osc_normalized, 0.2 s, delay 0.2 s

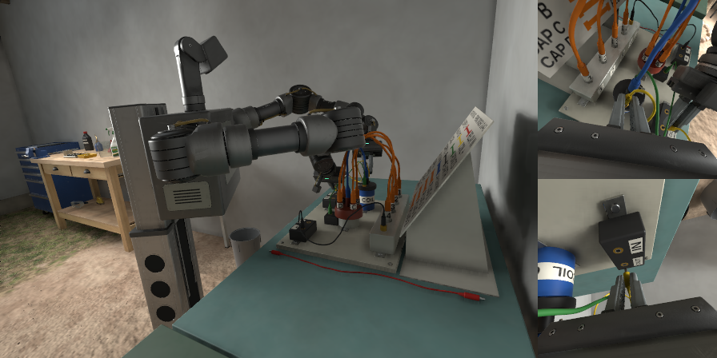R 499 229 888, 35 61 -71, -87 50 0, 10. L 612 189 954, -18 -68 -71, -97 26 0, 10. Base. Camera 289 -859 1237, -5 96 -26, 100 2 -9

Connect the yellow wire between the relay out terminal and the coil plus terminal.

[-0.001, 0.002, -0.028, 0.000, 0.000, 0.000, 1.00, -0.001, -0.003, -0.030, 0.000, 0.000, 0.000, 1.00, 0.000, 0.000, 0.000]
